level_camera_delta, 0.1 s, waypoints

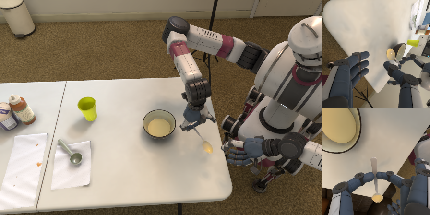R 151 849 551, 6 100 0, 86 -6 51, 3, tips 0 -13 129, 23 91 138, 0 7 131, -23 90 138. L 278 846 435, -66 71 26, -66 -70 26, 34, tips 0 27 145, 23 -25 147, 0 -25 147, -23 -25 147. Camera 967, 1 79 61, 100 -2 0

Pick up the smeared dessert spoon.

R435490572506508503497t500502499i500502499m500496498r500502499 L437508548499500500500t500501500i500501500m500501500r500501500
